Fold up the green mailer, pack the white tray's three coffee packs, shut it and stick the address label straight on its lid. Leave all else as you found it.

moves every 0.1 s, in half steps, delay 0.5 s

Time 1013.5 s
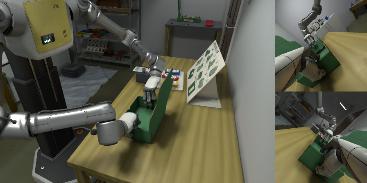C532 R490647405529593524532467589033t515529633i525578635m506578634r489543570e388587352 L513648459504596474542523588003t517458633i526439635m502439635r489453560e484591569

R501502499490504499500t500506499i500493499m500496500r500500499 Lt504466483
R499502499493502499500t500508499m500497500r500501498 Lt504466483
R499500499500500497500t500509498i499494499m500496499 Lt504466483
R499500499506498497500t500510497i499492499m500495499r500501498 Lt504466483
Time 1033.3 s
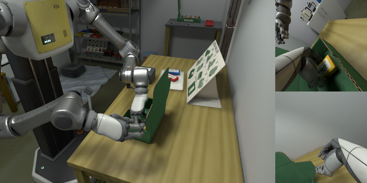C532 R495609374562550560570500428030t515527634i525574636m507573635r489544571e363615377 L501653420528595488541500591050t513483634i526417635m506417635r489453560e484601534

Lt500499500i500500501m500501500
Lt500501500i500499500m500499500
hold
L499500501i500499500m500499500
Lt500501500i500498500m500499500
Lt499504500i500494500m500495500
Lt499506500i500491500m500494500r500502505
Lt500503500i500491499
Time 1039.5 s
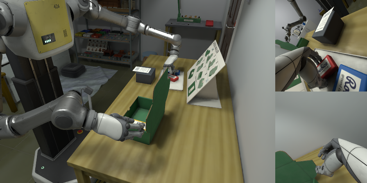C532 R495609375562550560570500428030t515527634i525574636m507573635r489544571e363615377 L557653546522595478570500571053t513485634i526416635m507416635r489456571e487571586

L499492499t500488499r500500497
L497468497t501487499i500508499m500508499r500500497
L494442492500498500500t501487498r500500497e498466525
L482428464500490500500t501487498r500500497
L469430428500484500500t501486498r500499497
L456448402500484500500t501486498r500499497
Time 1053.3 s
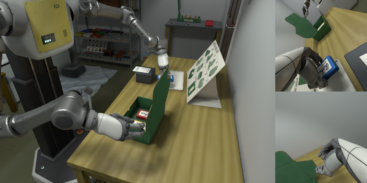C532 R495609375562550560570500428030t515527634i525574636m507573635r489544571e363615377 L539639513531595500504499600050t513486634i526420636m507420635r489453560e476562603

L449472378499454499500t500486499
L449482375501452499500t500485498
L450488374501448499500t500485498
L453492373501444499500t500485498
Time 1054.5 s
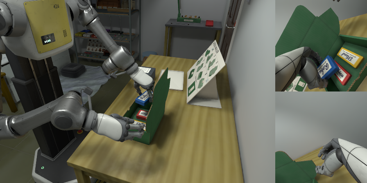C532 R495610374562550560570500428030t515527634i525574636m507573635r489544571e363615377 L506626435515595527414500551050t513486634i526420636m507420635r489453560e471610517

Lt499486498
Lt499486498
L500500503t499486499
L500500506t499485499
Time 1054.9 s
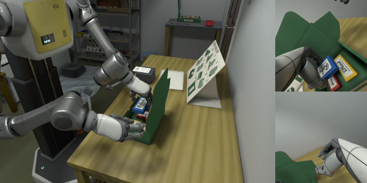C532 R495609374562550560570500428030t515527634i525574636m507573635r489544571e363615377 L503628429512595529408500539050t513486634i526420636m507420635r489453560e468609507

L500500506t499485499
Lt499485498
Lt499485498
Lt499485498
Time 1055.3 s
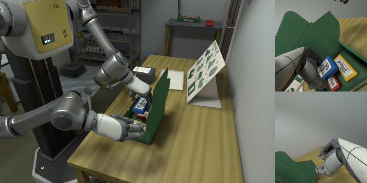C532 R495610374562550560570500428030t515527634i525574636m507573635r489544571e363615377 L503628429512595529408500540050t513486634i526420636m507420635r489453560e468609507

L499524501t499486498
L497574500t499486498
L497594500t499485498
L499578501t499485498
L499548501t499485499e496506510
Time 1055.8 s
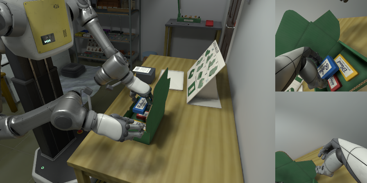C532 R495610374562550560570500428030t515527634i525574636m507573635r489544571e363615377 L503628429512595529408500540050t513486634i526420636m507420635r489453560e468609507

L500518503t499486499
L500502503t499486498
L500500503499500501500t499485498
Lt499485498
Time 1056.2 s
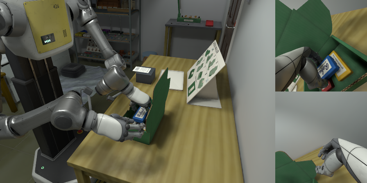C532 R495610374562550560570500428030t515527634i525574636m507573635r489544571e363615377 L503645429512595530408500540050t513486634i526420636m507420635r489453560e463613510

Lt499485499
Lt499493499i500503499m500503499
Lt500500499i500500501m500500501
Lt500501500i500499500m500499500
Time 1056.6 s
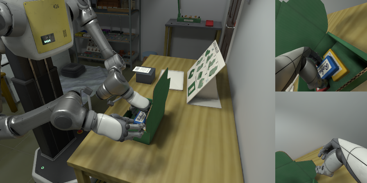C532 R495609374562550560570500428030t515527634i525574636m507573635r489544571e363615377 L503647429512595529408500540050t512487634i526420635m507421635r489453560e464613511

L499500501i500499500
Lm500499499
Lt500501500i500499500m500499500
Lt499504500i500495500m500495500
Lt499506500i500490500m500490500r500502505
Lt500503500r500503507
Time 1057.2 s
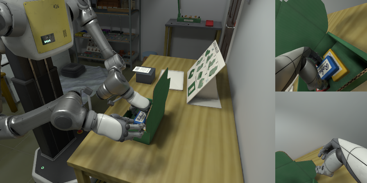C532 R495610374562550560570500428030t515527634i525574636m507573635r489544571e363615377 L503648429512595529408500540053t512489634i526419636m507419635r489453560e464613511

Lt500499500r500503507
L499474504t501497500r500501505
L497428509499502499500t501496500r500500504
L502410530493506499500
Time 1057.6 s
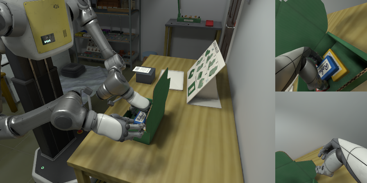C532 R495609374562550560570500428030t515527634i525574636m507573635r489544571e363615377 L503648428512595529408500540063t512493634i526413636m507413635r489454562e463613511

L512424562484512496500
L521446590477518495500e520508620
L526462608473524493500e514506653
L527470613473524493500e500498667
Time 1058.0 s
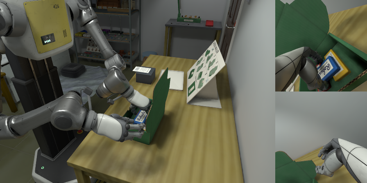C532 R495610374562550560570500428030t515527634i525574636m507573635r489544571e363615377 L503641429513595528408500540066t512491634i526409636m507409635r489457570e465612511

L527472613473524493500e487486671
L530472607469520495500e474474670
L537472600460514501500
L542470583455504509500
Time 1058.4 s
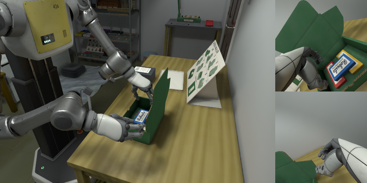C532 R495609374562550560570500429030t515527634i525574636m507573635r489544571e363615377 L507628445519598511415511551064t512489634i526409636m507409635r489456571e468614535

L545472557452492521500
L546476536452484526500
L544480521455480529500
L540482511457478530500
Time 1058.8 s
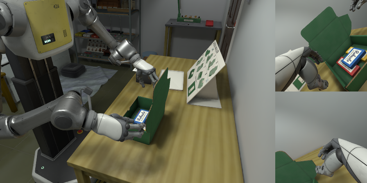C532 R495609374562550560570500429030t515527634i525574636m507573635r489544571e363615377 L515622467521596483424527559064t512489634i526409636m507409635r489456571e463609571

L538484506458478532500
L537484502459476530500
L535486501459476530500
L534486499461476532500
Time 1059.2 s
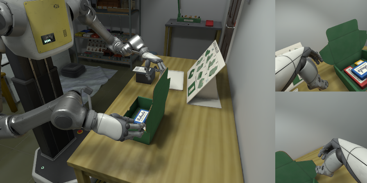C532 R495609374562550560570500428030t515527634i525574636m507573635r489544571e363615377 L524616475507587452413529540064t512489634i526409636m507409635r489456571e455607582

L535486498460476533500
L527490498468482525500
hold
L500496500499496501500
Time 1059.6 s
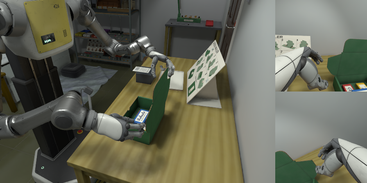C532 R495609374562550560570500428030t515527634i525574636m507573635r489544571e363615377 L532612474498568427403516517064t512489634i526409636m507409635r489456571e451612578

hold
L497498500
R504500507t501503500i500497500m500498501 L497502492t501496500i500503500m500503500
R516506515t501506499i500496499m500499500 L497506475t501493501i500507500m500507501
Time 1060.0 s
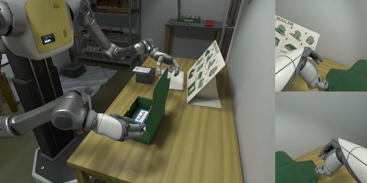C532 R495610374562550560570500428030t515527634i525574636m507573635r489544571e363615377 L538610474497550413400500503064t512489634i526409636m507409635r489456571e449616571

R523510522t500502500 L497508463t502490501i500509500m500510501
R526510525i500499500m500499500 L498510459t502490500i500510500m500510500
R526508525500498500500t500499500 L498508459t502490500i500511500m500510500
R524508526 L497508460t502490500m500506500
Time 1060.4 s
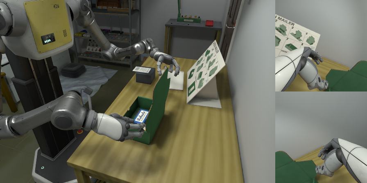C532 R495610375562550560570500429029t515528634i525573636m507573635r489544571e364615378 L538610473498550413400500502063t512488634i526409636m507409635r489456571e449617570

R517506520 L495506470t501497500i500506500m500505500
L497502486t501497500i500504500m500505500
Lt500497499i499503499m500503499
Lt500499500i500501500m500501500
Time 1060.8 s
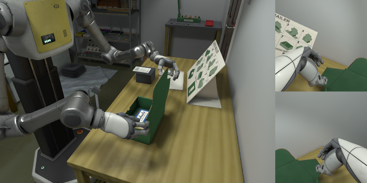C532 R501612380561550561570500429024t515530634i525571636m507571635r489544571e369617381 L538612464498550414400500502038t514476634i526422636m507422635r489456571e450619562

Lt500499500i500501500m500501500
Rt500503500i500496500m500496500
Rt501504500i500494500m500495500 Lt501496500i500504500m500504500
Ri500494500m500495500 Lt501495500i500505500m500505500
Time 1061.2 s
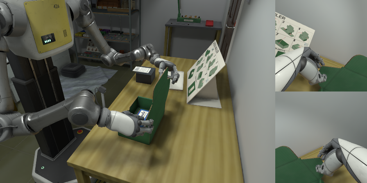C532 R504613383561550561571500429024t515531634i525570636m507571635r489544571e372618383 L538613460498550414400500502024t515470634i525429635m507428635r489456571e449621558

R499498501t501503501i500494500m500495500 Li500505500m500505500
Rt500503501i500494500m500495500 Lt501496500i500505500m500505500
Rt501504500i500494500m500495500 Lt501496500i500505500m500505500
Rt501506500i500493500m500494500 Lt501496500i500506500m500505500
Rt501506500m500494500 Lt501496500i500506500m500505500
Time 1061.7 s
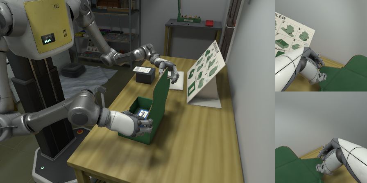C532 R504613382561550561571500429016t516534634i525565636m507566635r489544571e372618383 L538613460498550414400500502018t516467634i526433636m507432635r489456571e449621558

Rt501505500i500497499m500494499 Lt501496500i500506500m500506500
Rt500504498i499496498m500498498 Lt500499500i500503500m500501500
Rt501510496i499494498m500497497r500500498 Lt500495498i499502498m500503498
Rt502517494i499494498m499496497r500500497 Lt501490496i498504497m499505496r500500497
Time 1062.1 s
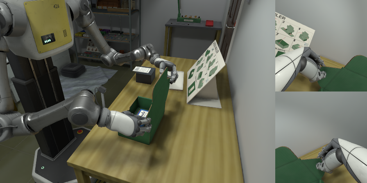C532 R504613382561550561571500429004t517539635i526558636m507560636r489544571e372618383 L538613460498550414400500502006t517462634i526439636m507438636r489456571e449621558

Rt502518494r500500497 Lt501486495i498505497m499507496
Rt502517494r500500497 Lt501487496r500500497
Rt502516494m500495498r500500497 Lt501488496r500500497e516488521
Rt501516494r500501497 Lt500488496r500500497e533472546
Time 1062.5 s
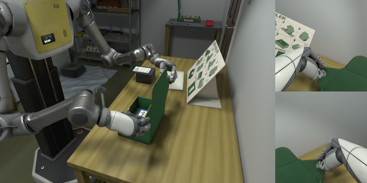C532 R504613383561550561571500429000t516538635i525553635m507557635r489544571e372618383 L538613460498550414400500502001t517460634i526444635m507441636r489456571e449621558

Rt501516495r500501497 Lt500488496r500500497e543460559
Rt501516495r500501497 Lt500488496r500499497e546454556
Rt501516495r500501497 Lt500488496r500499497e546452550
Rt501516494i498494497 Lt500488496r500499497e545450546
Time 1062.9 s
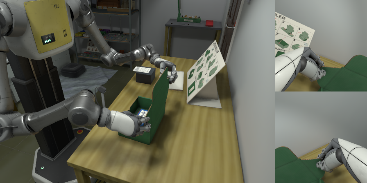C532 R504613383561550561571500429000t517540634i526554636m506557635r489544566e372618383 L538613460498550414400500502000t517458634i525444634m507441635r489456567e451620560

R492498506500508500500t501516494r500501498 L489498503500494500500t500489496r500499498e522472527
R475500520499530499500t501515494m500496498 L465498505500472500500t500489496e456538477
R460500533499546499500t501516495r500501499 L445498505500452500500t500489496i499504499r500498499e404586432
R462500539500546500500t501516495e497544639 L443498498499452499500t499489496
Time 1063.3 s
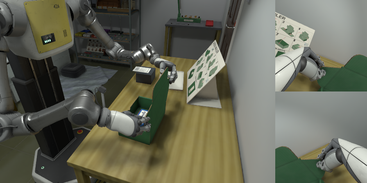C532 R504613383561550561571500429000t517540635i526554636m507557635r489545562e372618383 L538613460498550414400500502000t517458634i525444634m507441635r489456563e460610572

R475500540501540499500t501516494i498496498e500524609 L452498489497462500500t499489496
R484502540501536499500t501516494i498495498m500498499e501516593 L459502482499466501500t499490497i499506498
R484504546500536500500t501516494m500499500e504512593 L457504478500462500500t499490497e435538412
R485506558500544500500t501516494i499493497e509506606 L449506470500454500500t499490497e449528406
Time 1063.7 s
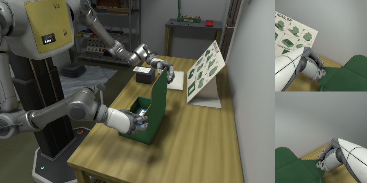C532 R499613385572551548556500417000t517539634i526553635m507557635r489546560e370626400 L532613461515551415402500483000t517458633i525444635m507440635r489454561e452616569

R488508567499548499500t501516494m500501500e514500603 L444508463499452501500t498490496m500508496e469518409
R495508562499540499500t501517494m499497498e515496570 L453508463499460501500t498490496m500506497e489508425
R495514548499526499500t501517494e505496530 L461514471500472500500t498489496i499506498m500503499e504500456
R479528533500512497500t502517494e471504481 L462528491499488499500t499487496m500501500e510496510
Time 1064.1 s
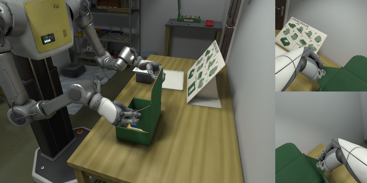C532 R495614392583550526529500404000t517540634i525555636m507555634r489547560e370630422 L524614460539550423411500455000t517457633i525444635m507440635r489453560e436626552

R468540525500502494500t502517494e448508450 L460538506496498496500t499487495e498498542
R472540517500498494500t502518494i498494498e452506443 L468540508496502496500t499487495e485502538
R480538514500496497500t502518494e465502447 L476536505t499487495i498508497
R485536513500496497500t502518494e472500448 L482536505500504500500t498487495
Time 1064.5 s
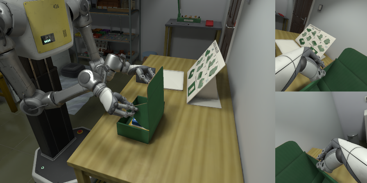C532 R493615402587549499499500400000t517539635i526554636m506553632r489547560e371629438 L515615454561549438428500430000t517459634i525441636m507444634r489453560e432629538

R485538510500496497500t502517494i497492497e471498455 L482538505499504499500t498487495e465504516
R483548509501496496500t502517494e468498472 L480548506494502497500t498488496e461502518
R483550509500498494500t502517494e467498488 L480550506494502497500t498488496e476500522
R490532507t502517494 L489532503t498488496
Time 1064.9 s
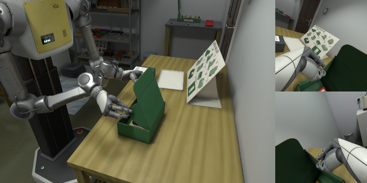C532 R486622406589545497497499400000t517539635i527555636m506553633r489547560e361630428 L508622457564545437430500429001t517459634i526440636m507444634r489453560e429629545

R497512506t502517494 L496512499t498488495
Rt502517494 L497504497501502501500t498488495i498510496m500501499
Lt498488496
Lt498488496
